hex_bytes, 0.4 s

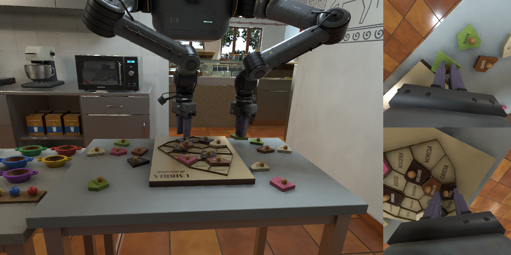R -24 287 872, 0 100 0, -61 0 79, 33. L 211 296 921, -1 100 0, 70 1 -71, 14. Base. Camera 349, 1 29 96, 100 -3 0

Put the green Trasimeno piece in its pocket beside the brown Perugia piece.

B48AA77AF801800859A693EE98F69A7F5809B13E4D800800800
